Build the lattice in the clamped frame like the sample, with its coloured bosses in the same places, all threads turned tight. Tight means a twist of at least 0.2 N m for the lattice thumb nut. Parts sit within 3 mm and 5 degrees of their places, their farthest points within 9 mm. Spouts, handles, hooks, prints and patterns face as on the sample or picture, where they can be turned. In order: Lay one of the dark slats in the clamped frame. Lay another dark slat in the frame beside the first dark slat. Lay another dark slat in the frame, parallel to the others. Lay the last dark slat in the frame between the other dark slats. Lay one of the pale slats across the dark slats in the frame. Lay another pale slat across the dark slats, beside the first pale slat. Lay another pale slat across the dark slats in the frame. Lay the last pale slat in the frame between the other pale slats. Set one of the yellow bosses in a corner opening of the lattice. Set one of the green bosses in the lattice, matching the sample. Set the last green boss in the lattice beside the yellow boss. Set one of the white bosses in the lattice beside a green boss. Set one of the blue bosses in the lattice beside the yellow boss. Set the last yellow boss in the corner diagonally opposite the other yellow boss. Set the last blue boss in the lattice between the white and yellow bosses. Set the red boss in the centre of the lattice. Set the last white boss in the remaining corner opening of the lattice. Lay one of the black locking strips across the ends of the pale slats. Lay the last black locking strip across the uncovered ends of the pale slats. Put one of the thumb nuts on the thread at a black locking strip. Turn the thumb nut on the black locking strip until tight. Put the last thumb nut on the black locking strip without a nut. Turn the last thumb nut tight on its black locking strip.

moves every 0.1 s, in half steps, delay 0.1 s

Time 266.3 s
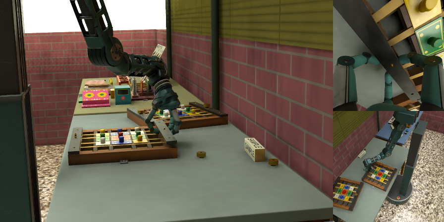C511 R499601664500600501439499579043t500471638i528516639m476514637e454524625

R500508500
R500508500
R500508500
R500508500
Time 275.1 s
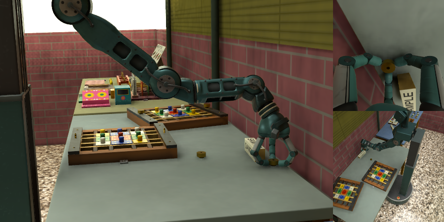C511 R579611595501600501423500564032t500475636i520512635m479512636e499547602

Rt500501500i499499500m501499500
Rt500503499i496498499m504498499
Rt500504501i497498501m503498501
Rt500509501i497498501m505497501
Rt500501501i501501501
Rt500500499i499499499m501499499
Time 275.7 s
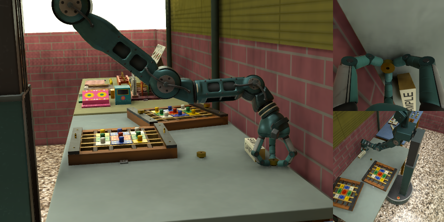C511 R579611595501600500423500564025t500479637i518511637m482510637e499547602

Rt500501497i494497496m504498496
Rt500504497i493496496m506497496
hold
Rt500505498
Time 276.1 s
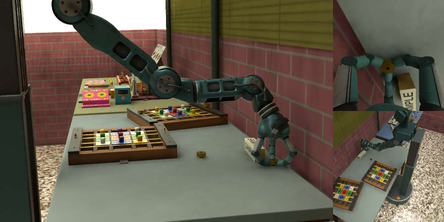C511 R578611595501600500423500564024t500478636i517510635m483510636e499547602

hold
hold
R500496500t500504498
R500488500e502488501
R500478500e503474499
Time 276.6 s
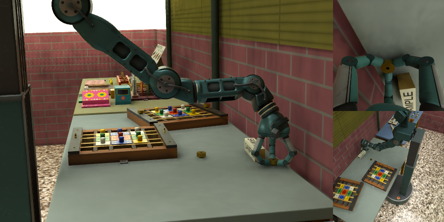C511 R578610595501600500423500564024t500478636i517510635m483510636e499546602

R500466500e503462499
R500456500e500458500
R500446500t500505497i494496497m506496496e500458500
R500446500t500506497i493495496m507496496e500458500
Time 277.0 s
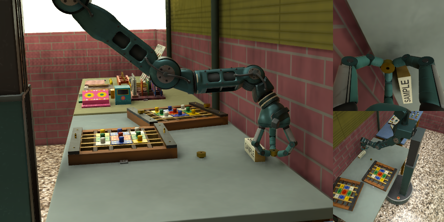C511 R579601595501600500423500564024t500478636i517510636m483510636e499537602

R500454500i492495496m508496495e500458500
R500458500e500458500
R500458500e500458500
R500458500e500458500
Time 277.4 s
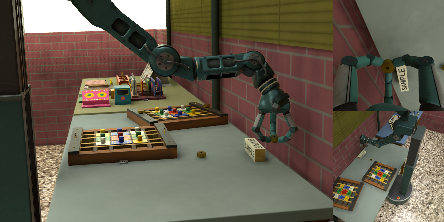C511 R579591595501600500423500564023t500478636i517510636m483510636e499528602

R498458499e500458500
R500456500e500458500
R500460500e502458501
R499460502e500458500
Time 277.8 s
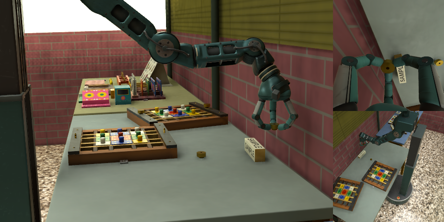C511 R579582595501600501423500564023t500478636i517510636m483510636e499519602

R500458500e500456500
R500456500e500456500
R500456500e500456500
R500458500e500456500
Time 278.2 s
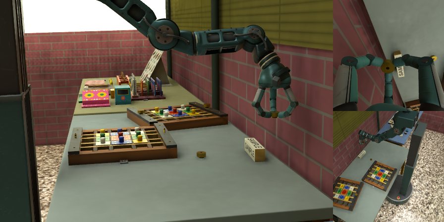C511 R579572595501600501423500564023t500478636i517510636m483510636e499509602

R500466500e502456501
R500478500e502466501
R500490500
hold
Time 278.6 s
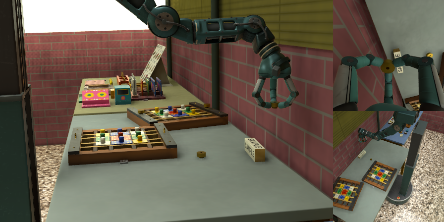C511 R579567595501600501423500564023t500478636i517510636m483510636e499502602

R500498500i492494495
hold
Ri493494495
hold
R491500506500498500500
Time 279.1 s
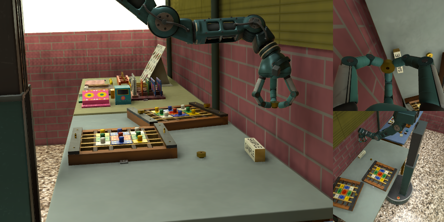C511 R579567595501600501423500564023t500478636i517510636m483510636e499503602

R483504515500494500500t500506496i493494495
R467510528500490500500i493494495
R453512538500484500500i493494495
R438518550500478500500i493494495
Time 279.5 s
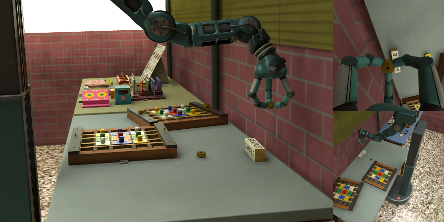C511 R573569600501600501420500559023t500479636i517510636m483510636e491510604

R430520559500474500500i493494495
R425522563500474500500i493494495
R424522564501474503500t500506497i493494495
R425524566501474503500i493494495m507495496
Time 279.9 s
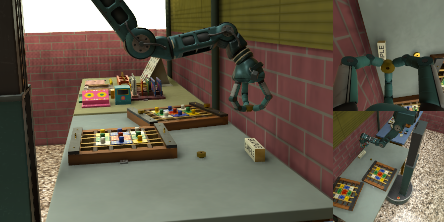C511 R558573612501600500410501543023t500479636i517510636m483510636e475521607

R426524564500474500500i493494495m507495496
R425524563500474500500i493494495m507495496
R425524563502474501500i493494495
R424522564502474501500i493494495
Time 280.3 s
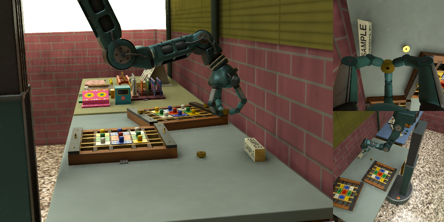C511 R541578627501600500403501524023t500478636i517510636m483510636e460527608

R424522564502474501500i493494495
R424522564502474501500i493494495
R425522563500474500500i493494495
R425524563500472500500i493494495
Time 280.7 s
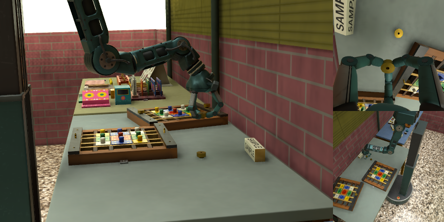C511 R524583641501600501400501504023t500478636i517510636m483510636e449530606

R426524564502472501500i493494495
R426524564501474503500i493494495m507495496
R426522564499476502500i493494495m507495496
R433520557500478500500i493493495m507495496
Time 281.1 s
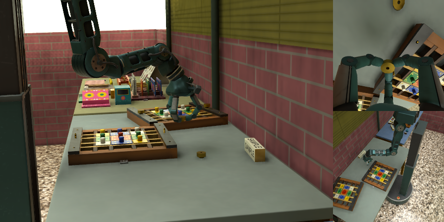C511 R508589654500600500401500484023t500478636i517510636m483510636e443531605

R445518547500480500500i493493495
R457514536501486503500i493493494m507495495
R470508523501490503500i493493495m507495495
R485502512i493493495m507495495
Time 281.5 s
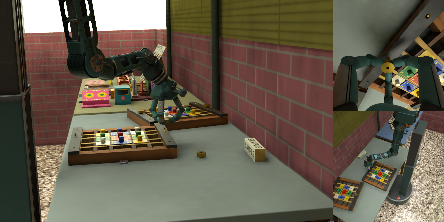C511 R496592664500600499404500471023t500478636i516510636m483510636e441531606

R495500504502498501500i493493495m507495496
Ri493493495m507495496
Ri493493495m507495496
Ri493493495m507495495
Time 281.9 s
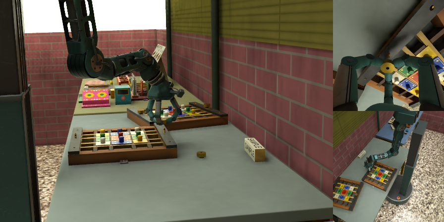C511 R495593665499600500405499469023t500478636i516510636m483510636e441531606

Ri493493495m507495495 B495500500
Ri493493495m507495495 B486500500
Ri493493495m507495496 B474500500
Ri493493495m507495496 B463500500
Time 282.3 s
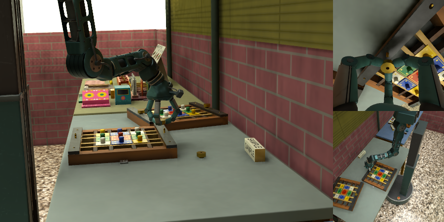C511 R492593664499600500405499469023t500478636i516510636m484509636e435531605

Ri493493495m507495496 B454500499
Ri493493495m507495495 B446500499
Ri493493495m507495495 B440500499
Ri493493495m507495495 B437500499
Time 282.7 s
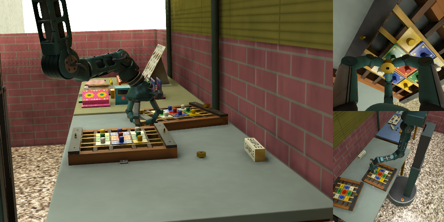C511 R470593661499600500405499469023t500478636i516510636m484510636e413531601

Ri493493495m506495496 B436500499
Ri493493495m506495496 B436500499
Ri493493495m506495496 B438500499
Ri493493495m506495496 B444500499
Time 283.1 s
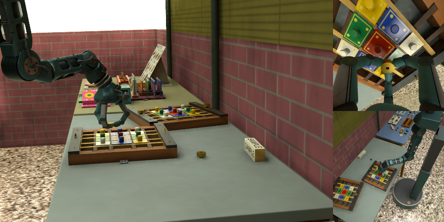C511 R443592656499600500405499470023t500478636i516510636m484510636e385531596

Ri493493495m506495496 B451500500
Ri493493495m506495496 B460500500
Ri493493495m506495496 B470500500
Ri493493495m506495496 B482500500
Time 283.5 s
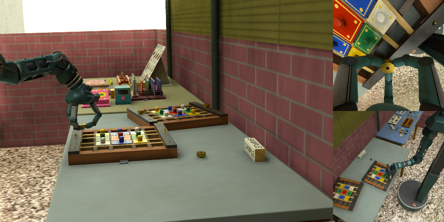C511 R422592652500600500405500470023t500478636i516510636m484510636e367531593

Ri493493495m506495496 B493500500
Ri493493495m506494496
Ri493493495m506494496
Ri494493495m506494496
